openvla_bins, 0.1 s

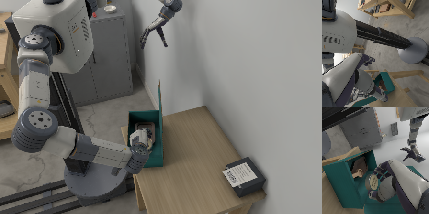R -61 157 1068, 42 27 87, -45 -76 46, 43, tips 13 16 124, 22 76 126, 4 73 125, -12 68 122, -27 70 109. L -33 -310 1296, 6 96 29, 100 -7 3, 96, tips 15 12 123, 21 -106 124, 4 -106 125, -13 -107 122, -28 -104 102. Base. Camera 989, 0 -71 -70

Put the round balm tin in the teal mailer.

126 115 144 121 124 127 76 128 128 128 128 128 128 128 128 128 128 128 128 128 128 128 128 128 128 128 128 128 255 128 128 128 128 128 128 128 128 128 128 128 128 128 128 128 128 128 128
